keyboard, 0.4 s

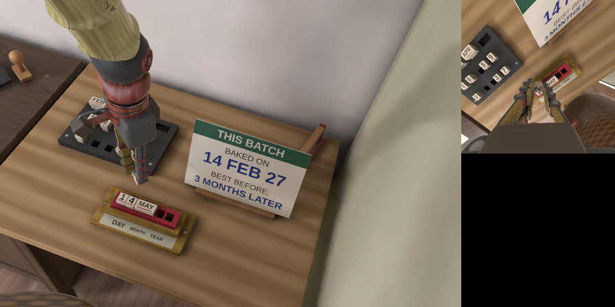R -121 673 466, 0 100 -2, 54 -1 -84, 19. Camera 785, 7 79 61, 100 -8 0

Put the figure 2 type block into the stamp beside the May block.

> d18 s20 e17 x19
